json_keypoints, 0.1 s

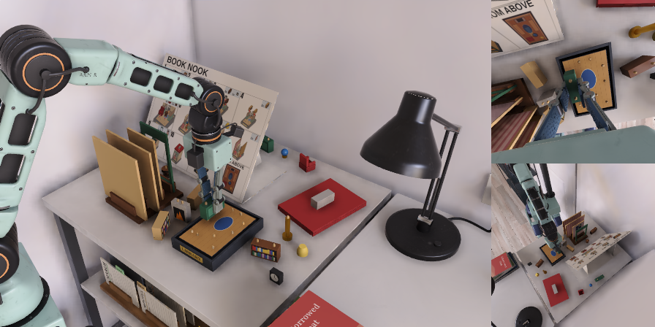R 502 -12 74, 0 0 -100, 25 -97 0, 21. Base. Camera 25 -810 817, 48 67 -57, 80 -60 -3
{"arm": {"points": [501.6, -12.7, 193.7, 496.7, 7.5, 73.8, 506.7, -32.0, 73.6]}, "base": [0.0, 0.0, 0.000]}

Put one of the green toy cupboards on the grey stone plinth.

{"arm": {"points": [501.8, -13.2, 188.8, 499.5, -3.0, 68.8, 504.4, -22.6, 68.8]}}
